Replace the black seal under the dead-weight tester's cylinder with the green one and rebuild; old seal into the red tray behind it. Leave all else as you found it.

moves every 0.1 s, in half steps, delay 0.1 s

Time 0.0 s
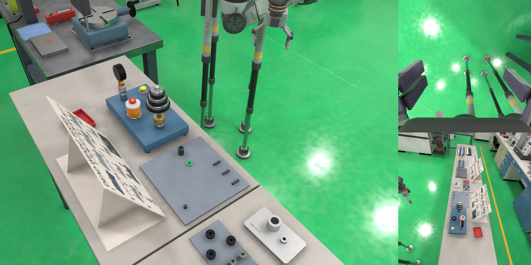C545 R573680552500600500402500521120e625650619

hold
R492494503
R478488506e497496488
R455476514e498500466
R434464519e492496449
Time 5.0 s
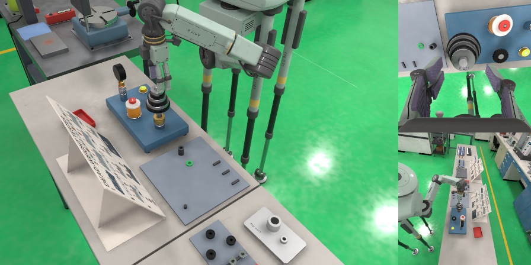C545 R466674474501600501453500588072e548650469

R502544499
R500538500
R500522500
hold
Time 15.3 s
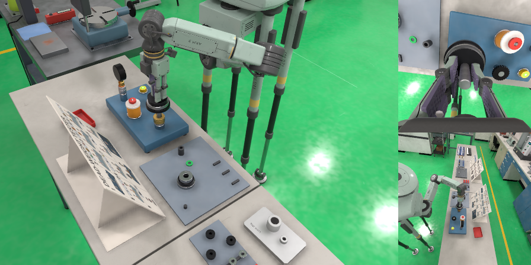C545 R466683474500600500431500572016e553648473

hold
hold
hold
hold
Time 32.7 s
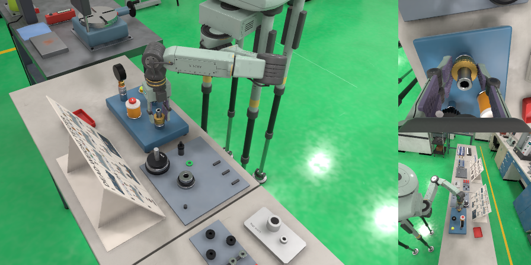C545 R466709474500600500421500438040e556655471

R500500500500392500500e501496502
R500500500500394500500e500500500
R500498500500396500500e499504498
R500498500500396500500e500500500
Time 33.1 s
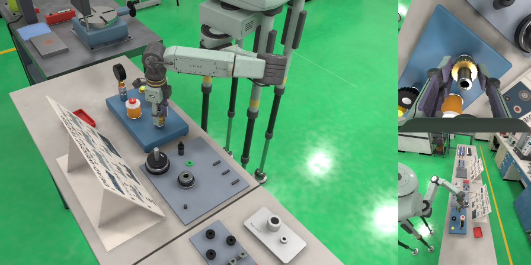C545 R466708474500600500488500401040e556656471

R500498500500394500500e500498500
R500498500500396500500e501496502
R500498500500394500500e501506497
R500498500500394500500e499494503
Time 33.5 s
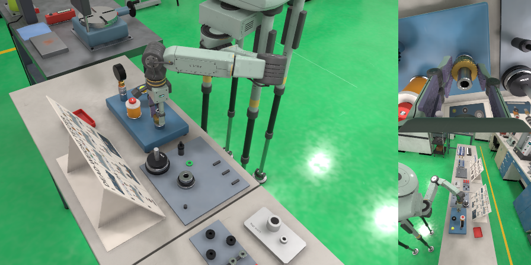C545 R466708474500600500560500420040e556656471

R500498500500394500500e500500500
R500498500500394500500e500492504
R500498500500394500500e500500500
R500498500500394500500e500498500
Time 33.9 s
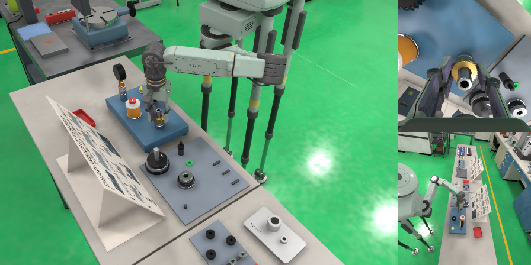C545 R466708474500600500599500485040e556655471

R500498500500396500500e501504497
R500498500500392500500e501494502
R500498500500396500500e501498502
R500498500500400500500
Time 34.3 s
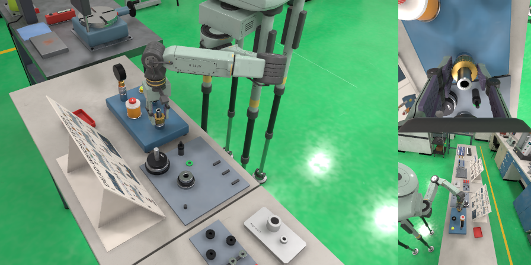C545 R466708474500600500582500557040e556654471

R500498500500436500500
R500498500500474500500e502492503
hold
hold
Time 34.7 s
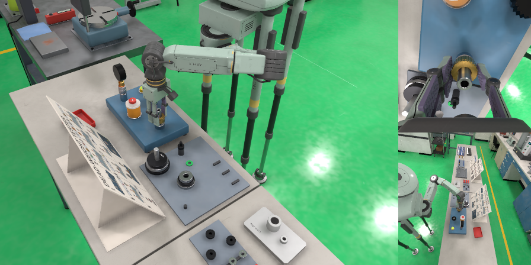C545 R466708474500600500562500579040e556652472

R500498500500546500510
R500498500500594500507
R502500499500612500500
R500502500500612500500e491558475
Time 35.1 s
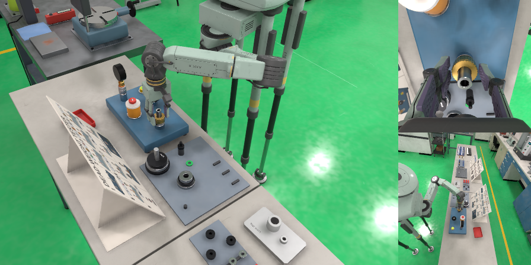C545 R466708474500600500593500537048e556659469

R500502500500614500500e492538484
R500502500500612500500e497512495
R500500500499614498500e502488503
R500500500500616500500
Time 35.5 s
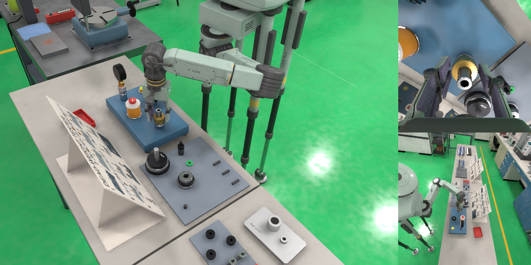C545 R466708474500600500590500456048e555663467

R500500500500614500500e500500500
R500500500500612500500e499504498
R501500502500612500500e501494502
R500500500500614500500e500500500
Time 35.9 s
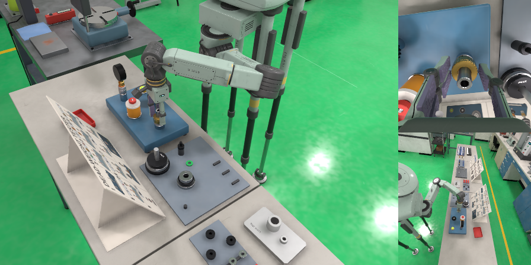C545 R466708474500600500528500404048e554664467

R500500500500614500500e502492503
R500500500500612500500e502504499
R500500500500612500500e502502499
R500500500501614502500e502496503
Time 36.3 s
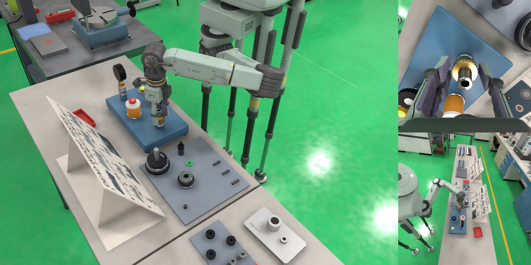C545 R466708474500600500449500414048e554664467

R500500500500614500500e501498502
R500500500500614500500e500500500
R500500500500614500500e498506497
R500500500500614500500e502502499
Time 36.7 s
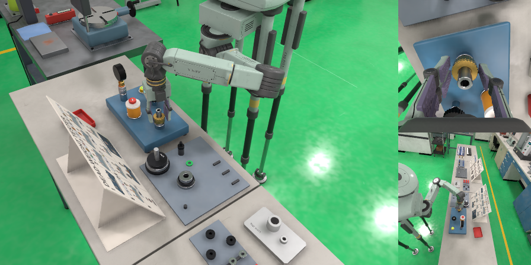C545 R466708474500600500402500481048e555664467

R500500500500612500500e499504498
R500500500500614500500e502492503
R500500500500614500500e499504498
R500500500500614500500e498496501
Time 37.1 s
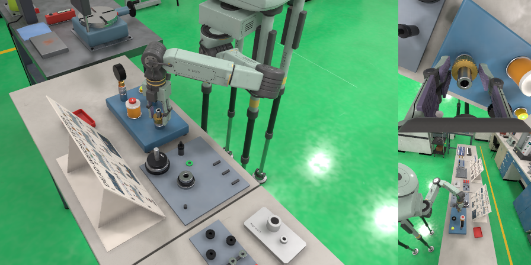C545 R466708474500600500426500567048e555664467

R500500500500614500500e498508497
R500500500500604500500
R500500500500566500500
R500500500500526500500
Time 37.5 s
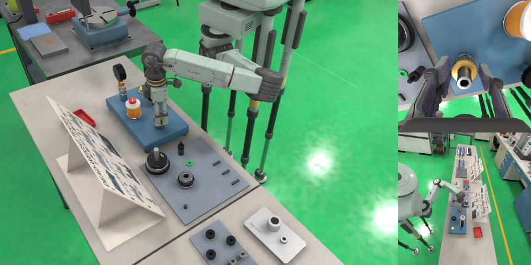C545 R466708474500600500476500597048e553668465

R500500500
hold
R500500500500498500487
R500500500500492500500
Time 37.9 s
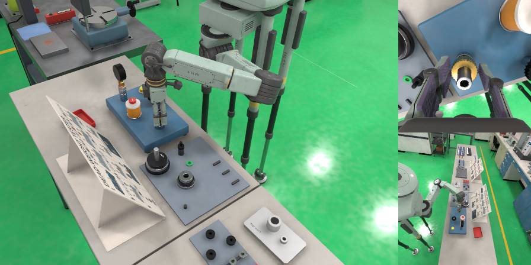C545 R466708474500600500478500597047e553668465

R500500500500478500500
R500500500500444500500
R500500500500410500500e511456517
R500500500500392500500
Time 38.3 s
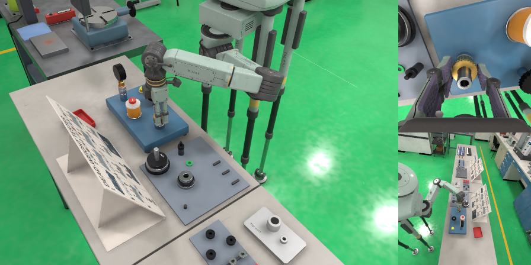C545 R466708474500600500443500582041e555664467

R500500500500388500492
R500500500500388500500
R500500500502388499500e502476511
R500500500502388499500e500500500
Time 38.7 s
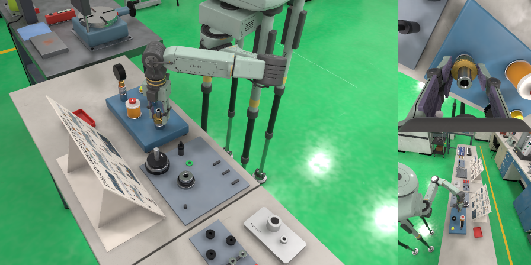C545 R466708474500600500401500514041e556655471

R502500499500390500500e501500502
R502500499500388500500e502496503
R502500499500386500500e500492504
R502500499500390500500e499504498
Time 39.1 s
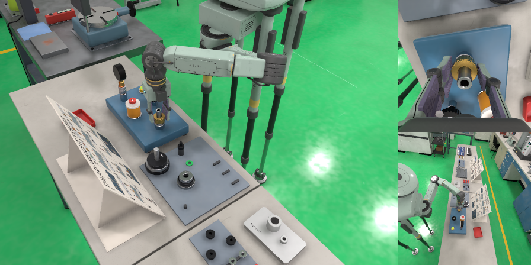C545 R466708474500600500421500438041e556654471

R502500499500388500500e497502499
R502500499500390500500e497502499
R502500499500390500500e499504498
R503500501502390499500e500500500
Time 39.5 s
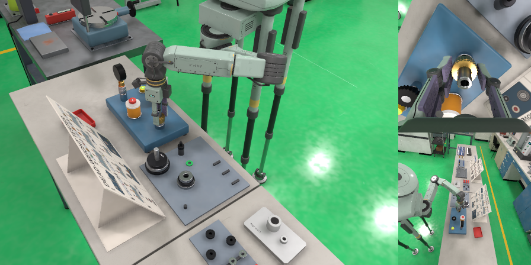C545 R466708474500600500491500400041e556655471

R501500502502388499500e498504497
R501500502502386499500e499502498
R501500502502388499500e499504498
R501500502500388500500e500494504
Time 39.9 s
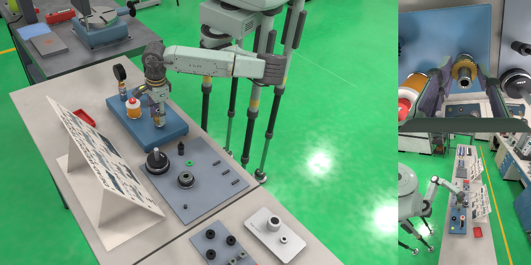C545 R466708474500600500567500426041e556655471

R501500502500390500500e501498502
R501500502502388499500e501504497
R501500502502388499500e502500499
R501500502500390500500e499504498
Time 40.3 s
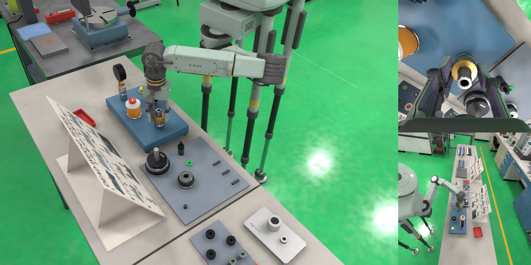C545 R466708474500600500600500507041e556654471

R500500500500388500500e500500500
R500500500500388500500e499504498
R500500500500396500500
R500500500500432500500
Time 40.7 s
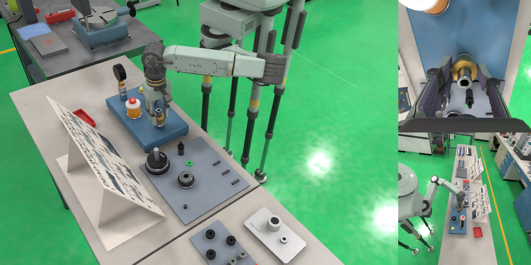C545 R466708474500600500573500569041e556654472

hold
R500500500500496500500
hold
R500500500500508500510
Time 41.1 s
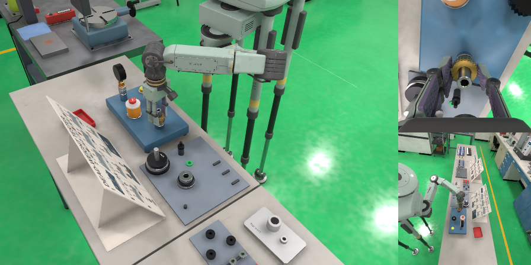C545 R466708474500600500564500577041e556652472

R500500500500546500507e498528485
R500500500500588500500
R500500500500610500500
R500500500500612500500
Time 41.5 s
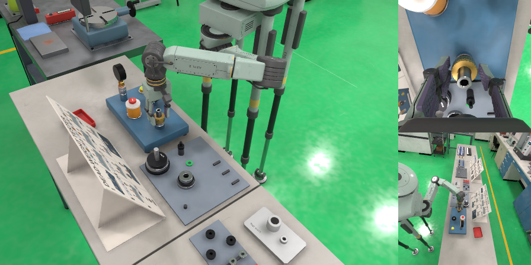C545 R466708474500600500594500533048e555660469

R498500501500612500500e494522490
R500500500500614500500
R500500500500614500500e499502498
R500502500500612500500e501496502
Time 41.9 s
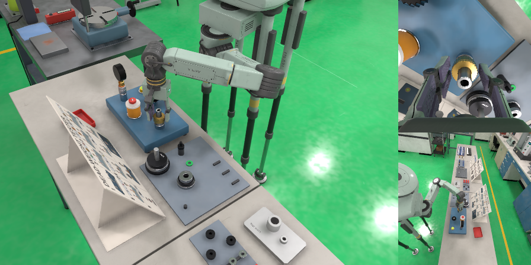C545 R466708474500600500588500453048e554664467

R500500500500612500500e502492503
R500500500500612500500e499506498
R500500500500614500500e500498500
R500500500500616500500e501494502
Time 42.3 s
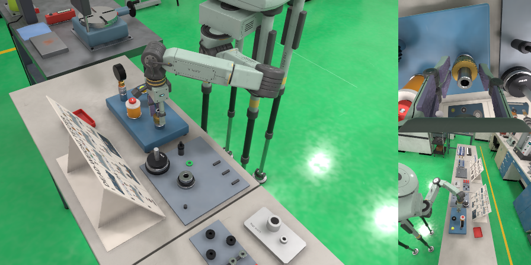C545 R466708474500600500526500403048e554664467

R500500500500614500500e503498501
R500500500501614502500e503502501
R500500500500612500500e501508497
R500500500500612500500e499504498
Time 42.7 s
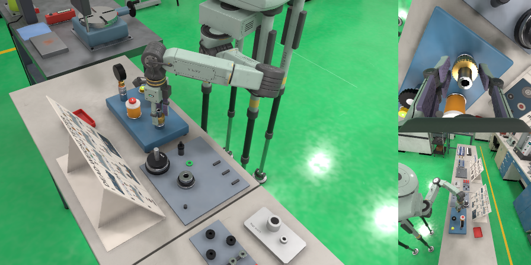C545 R466708474500600500446500416048e554664467

R500500500500614500500e499504498
R499500498500616500500e504492502
R500500500500614500500e499502498
R500500500500614500500e503498501
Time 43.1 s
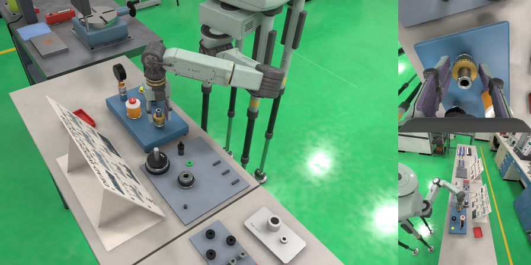C545 R466708474500600500402500483048e554664467

R500500500500614500500e500500500
R500500500500614500500e501496502
R500500500500614500500e499504498
R500500500500614500500e500500500
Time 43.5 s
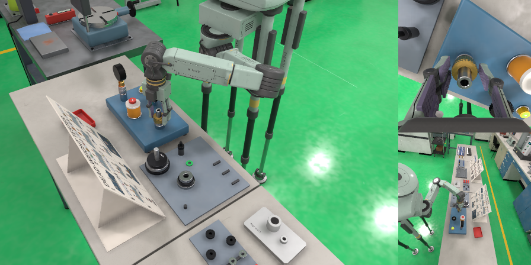C545 R466708474500600500421500561048e554664467

R500500500500614500500
R500500500500606500500e493532488
R500502500500566500500
R500500500500526500500
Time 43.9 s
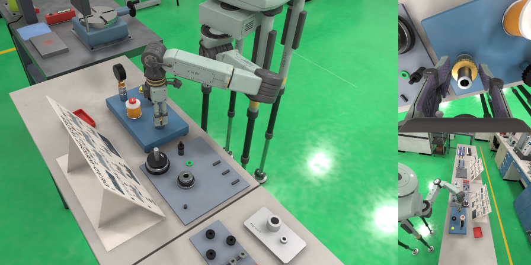C545 R466708474500600500479500598048e553669465

hold
R500500500500500500500
R500500500500498500487
R500500500500492500500
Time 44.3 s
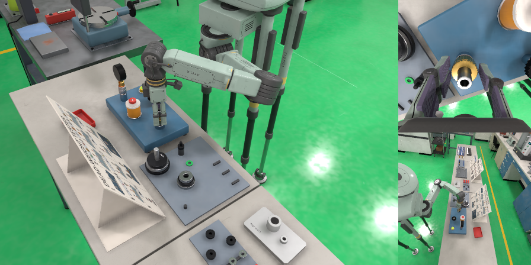C545 R466708474500600500481500598046e553669465

R500500500500478500500
R500500500500444500500
R500500500500410500500
R500500500500390500492e511448521
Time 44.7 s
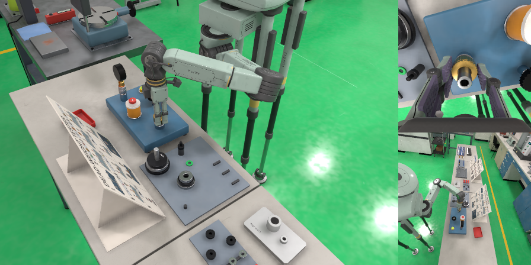C545 R466708474500600500445500584041e554664467

R500500500500388500500
R500500500500390500500
R500500500502390499500e503472512
R500500500502386499500e503488505
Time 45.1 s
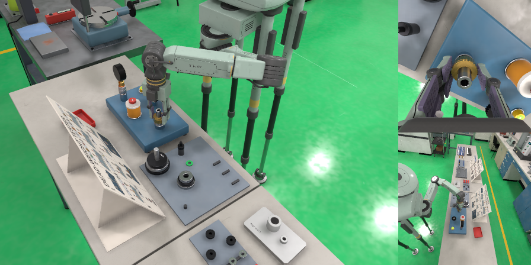C545 R466708474500600500401500517041e556655471

R500500500500388500500e500500500
R500500500500390500500e501506497
R500500500500390500500e500500500
R500500500500388500500e499504498
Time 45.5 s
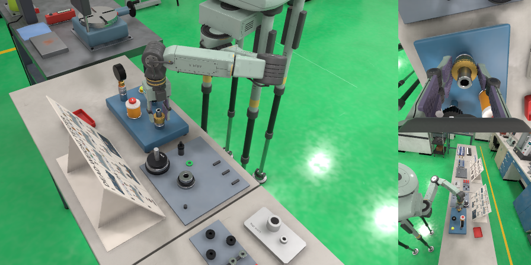C545 R466708474500600500420500440041e556655471

R500500500500388500500e502494503
R500500500500390500500e500498500
R500500500500388500500e501496502
R500500500500386500500e500500500
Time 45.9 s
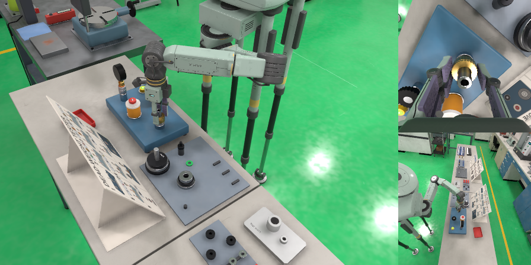C545 R466708474500600500488500401041e556655471

R500500500502386499500e499504498
R500500500500386500500e500500500
R500500500500386500500e499504498
R500500500500386500500e500500500
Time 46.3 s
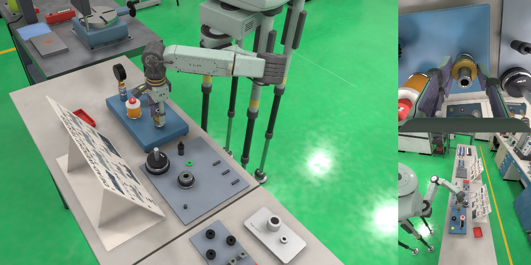C545 R466708474500600500565500424041e556655471

R500500500500388500500e502502499
R500500500500388500500e501504497
R500500500500388500500e501496502
R500500500500388500500e501496502
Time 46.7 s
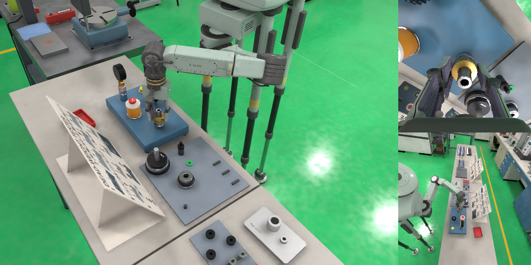C545 R466708474500600500600500496041e556655471

R500500500500388500500e502494503
R500500500500386500500e500500500
R500500500500394500500e502494503
R500500500500434500500
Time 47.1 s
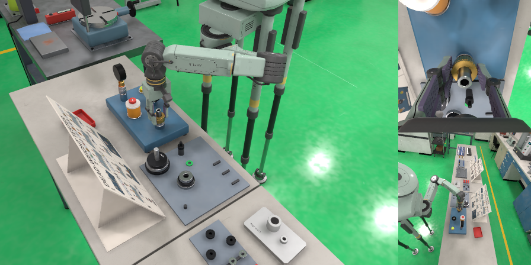C545 R466708474500600500572500569041e556654471

hold
R500500500500496500500
hold
R500500500500508500510
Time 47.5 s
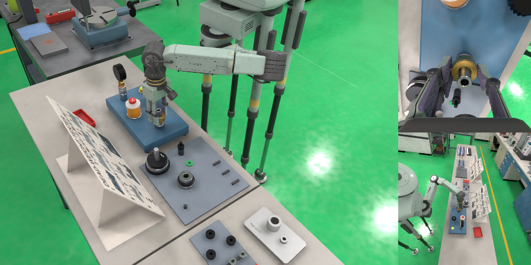C545 R466708474500600500564500576041e556653472

R500500500500546500507
R500500500500588500500
R500500500500610500500e491554475
R500500500500612500500
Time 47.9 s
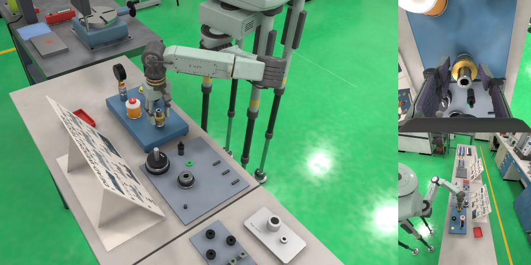C545 R466707474500600500594500534048e555660469

R500500500500614500500e495526489
R500502500500612500500e498508497
R500500500500612500500e501496502
R500500500500614500500e499504498
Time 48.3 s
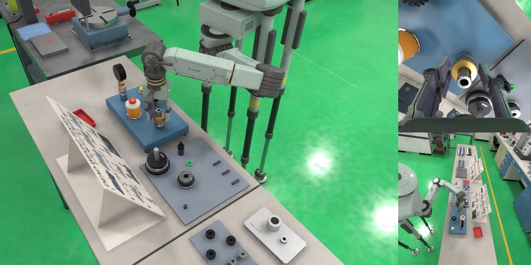C545 R466708474500600500588500453048e555664467

R500500500500612500500e500500500
R500500500500614500500e501494502
R500500500500614500500e500498500
R500500500500614500500e500500500
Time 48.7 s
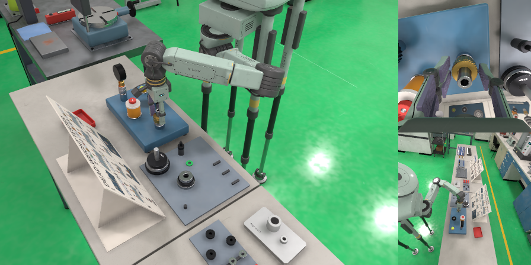C545 R466707474500600500525500403048e554663467

R500502500500614500500e502504499
R500500500500614500500e502492503
R500500500501614502500e499506498
R500500500500612500500e500500500
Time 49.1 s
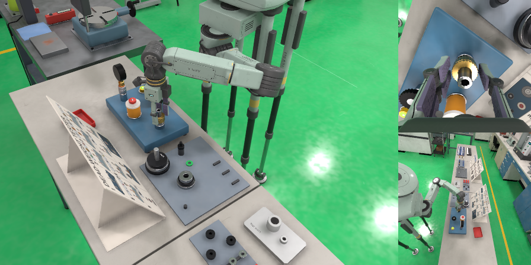C545 R466708474500600500437500422048e555664467

R500500500500612500500e500500500
R500500500500614500500e501496502
R500500500501612502500e499506498
R500500500500612500500e500500500
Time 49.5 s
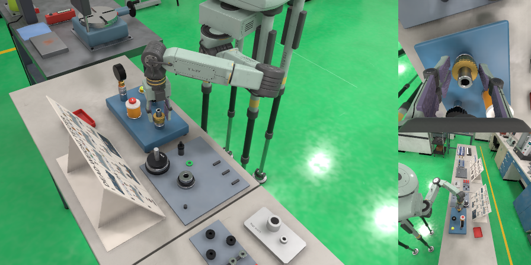C545 R466708474500600500401500484048e555664467

R500500500500614500500e501494502
R500500500500612500500e500500500
R500500500500612500500e502502499
R500500500500614500500e498506497
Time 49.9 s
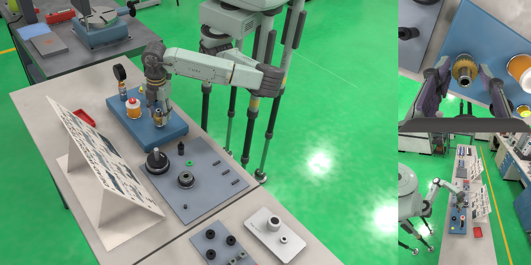C545 R466708474500600500422500562048e555664467

R500500500500612500500
R500500500500606500500
R498502501500566500500
R500500500500524500500
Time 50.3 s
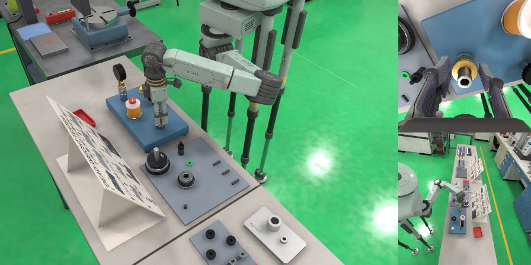C545 R466708474500600500479500598048e553670465

R500500500500504500500
hold
R500500500500498500487
R500500500500492500500e500488504
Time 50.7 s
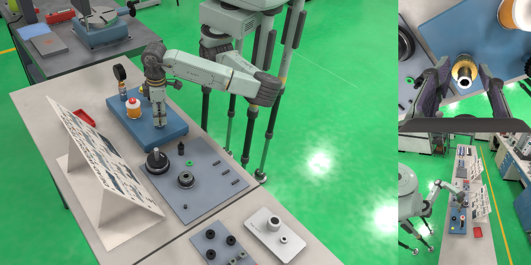C545 R466708474500600500481500598047e553670464

R500500500500480500500
R500500500500444500500
R500500500500408500500
R500500500500390500492
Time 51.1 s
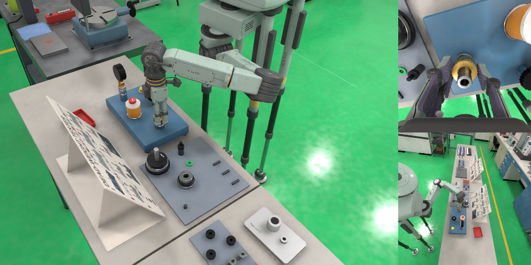C545 R466708474500600500446500584041e554665467

R500500500500388500500e510444524
R500500500500388500500
R500500500500388500500e505466516
R500500500500390500500e501484509
